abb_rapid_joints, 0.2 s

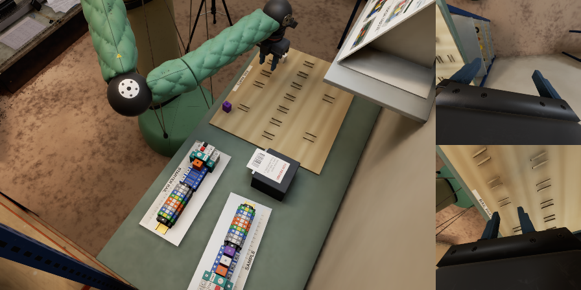R joints 62 26 -83 115 -116 96 -11, 588 57 123, 1 0 -100, 99 13 1, 39. L joints 6 106 -25 128 91 -66 34, 498 549 253, 0 0 -100, 0 100 0, 110. Torso joints 866. Base. Camera 1075 -625 953, -37 34 -86, 67 74 0
T_ROB_R: MoveAbsJ [61.7,25.6,-82.6,115.3,-116.0,95.7,-10.9], vmax, fine, tool0;
T_ROB_R: g_MoveTo 38.6;
T_ROB_L: MoveAbsJ [5.7,105.9,-24.7,128.4,91.2,-65.5,34.2], vmax, fine, tool0;
T_ROB_L: g_MoveTo 110.0;
Set_torso [866.0];
Set_base [0.0,0.0,0.0];

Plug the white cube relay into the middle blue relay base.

T_ROB_R: MoveAbsJ [61.0,20.1,-83.6,112.7,-117.4,96.1,-7.1], vmax, fine, tool0;
